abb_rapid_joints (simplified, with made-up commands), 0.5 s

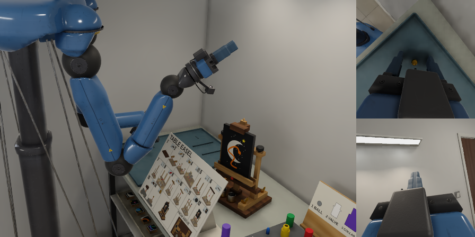R joints 8 10 144 -1 -28 1, 530 -278 700, 80 -12 58, -14 -99 0, 0. L joints 20 -6 91 -25 -101 121, 285 388 27, -40 30 -86, 61 79 -1, 63. Torso joints 767. Base. Camera 107 -1341 943, 22 89 -40, 97 -22 3
T_ROB_R: MoveAbsJ [7.7,10.2,143.8,-0.9,-28.2,0.7], v10, fine, tool0;
T_ROB_R: g_MoveTo 0.0;
T_ROB_L: MoveAbsJ [19.6,-5.9,90.5,-25.3,-101.2,121.5], v10, fine, tool0;
T_ROB_L: g_MoveTo 63.4;
Set_torso [767.2];
Set_base [0.0,0.0,0.0];

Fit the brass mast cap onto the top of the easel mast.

T_ROB_R: g_MoveTo 0.4;
T_ROB_L: MoveAbsJ [19.6,-5.9,90.0,-25.2,-100.7,121.7], v10, fine, tool0;
T_ROB_L: g_MoveTo 23.4;
Set_base [-0.1,-0.2,0.0];
